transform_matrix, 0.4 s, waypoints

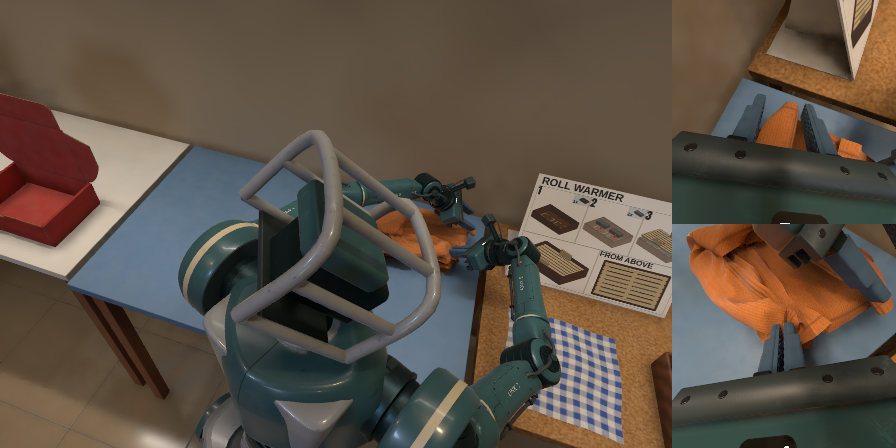R 617 3 886, 8 74 -66, 99 -11 0, 4. L 738 32 902, 57 -49 -66, -78 -59 -23, 44. Base. Camera -206 -237 1808, 53 43 -73, 66 -75 4
right matrix: 0.076 0.994 0.083 0.617 0.660 -0.113 0.743 0.003 0.747 -0.002 -0.665 0.886; gripper: 0.004
left matrix: 0.274 -0.776 0.568 0.738 -0.647 -0.586 -0.487 0.032 0.711 -0.234 -0.663 0.902; gripper: 0.044
base: 0.000 0.000 0.000

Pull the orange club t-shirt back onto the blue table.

right matrix: 0.076 0.994 0.084 0.617 0.660 -0.113 0.742 0.003 0.747 -0.001 -0.665 0.886; gripper: 0.002
left matrix: 0.278 -0.769 0.576 0.748 -0.645 -0.594 -0.481 0.016 0.711 -0.238 -0.662 0.863
